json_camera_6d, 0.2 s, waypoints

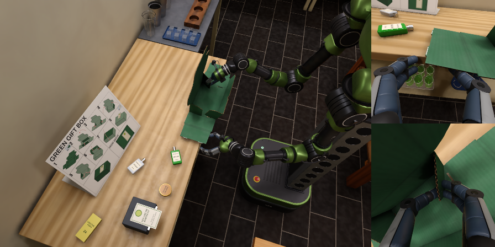R 124 -232 1528, -51 31 80, 72 -35 60, 0, tips 0 8 139, 12 24 146, -12 26 147. L 101 104 1387, -90 0 43, 26 -80 54, 60, tips 0 39 146, 12 -38 147, -12 -38 146. Base. Camera 2089, 3 -52 -85
{"right": {"position": [0.124, -0.232, 1.528], "rotation": [-0.468, -0.883, 0.045, 0.721, -0.352, 0.597], "gripper": 0.000, "thumb": [0.000, 0.008, 0.139], "index": [0.012, 0.024, 0.146], "middle": [-0.012, 0.026, 0.147]}, "left": {"position": [0.101, 0.104, 1.387], "rotation": [-0.347, -0.595, -0.725, 0.258, -0.804, 0.536], "gripper": 0.060, "thumb": [0.000, 0.039, 0.146], "index": [0.012, -0.038, 0.147], "middle": [-0.012, -0.038, 0.146]}, "base": [0.000, 0.000, 0.000]}

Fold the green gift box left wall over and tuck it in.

{"right": {"position": [0.124, -0.229, 1.533], "rotation": [-0.468, -0.882, 0.056, 0.720, -0.344, 0.602], "gripper": 0.000, "thumb": [0.000, 0.027, 0.124], "index": [0.012, 0.015, 0.145], "middle": [-0.012, 0.004, 0.140]}, "left": {"position": [0.098, 0.091, 1.370], "rotation": [-0.326, -0.594, -0.736, 0.318, -0.802, 0.506], "gripper": 0.060, "thumb": [0.000, 0.039, 0.146], "index": [0.012, -0.038, 0.147], "middle": [-0.012, -0.038, 0.146]}, "base": [0.000, 0.000, 0.000]}
